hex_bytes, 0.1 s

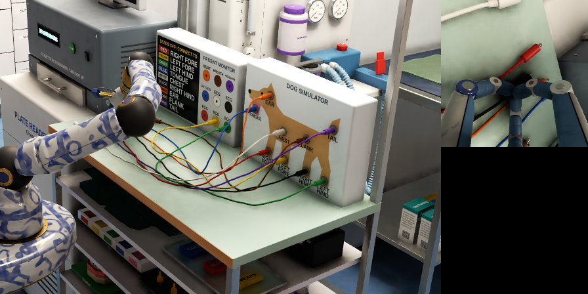R -274 836 2044, -33 87 38, 33 -27 90, 2, tips 0 -10 132, 5 3 127, -8 7 131. Base. Camera 842, 2 40 92, 100 -5 0

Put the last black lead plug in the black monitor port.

8098087E3800800800F1680080080080580481D7FD803811800800800
